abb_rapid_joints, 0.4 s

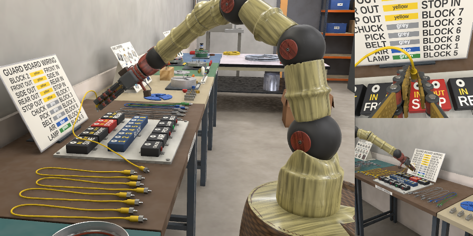R joints 62 15 37 70 67 34 -89, 530 -641 988, 73 -28 -62, -38 -93 -3, 12. Torso joints 91. Base. Camera 573 812 1322, -22 -94 -27, -97 22 1
MoveAbsJ [62.3,15.0,36.6,69.8,66.5,34.5,-88.8], vmax, fine, tool0;
g_MoveTo 12.3;
Set_torso [90.8];
Set_base [0.0,0.0,0.0];

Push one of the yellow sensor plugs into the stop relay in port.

MoveAbsJ [62.5,15.1,41.3,68.0,74.3,33.1,-96.8], vmax, fine, tool0;
g_MoveTo 0.0;
Set_base [0.0,-0.1,0.0];
